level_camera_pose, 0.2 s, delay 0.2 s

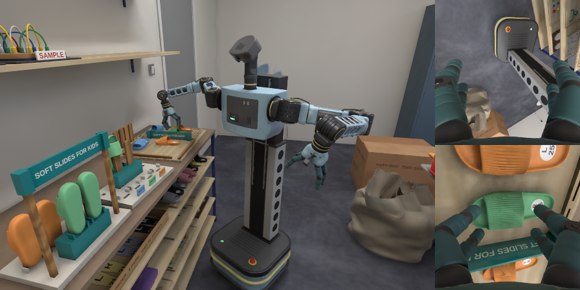R -313 524 1693, 25 97 -5, 95 -26 -18, 67, tips 19 -42 131, 19 42 131, -19 42 131, -19 -42 131. L 319 456 853, -17 92 35, -71 -36 61, 112, tips 19 66 131, 19 -66 131, -19 -66 131, -19 66 131. Base. Camera 594, -1 37 93, 100 2 0
R422631673525597495595474482067t500500500i500500500m500500500r500500500 L580614463483592535429464561112t500500500i500500500m500500500r500500500 B500500500

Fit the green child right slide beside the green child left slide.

R422635673525597495595474482067m500501500
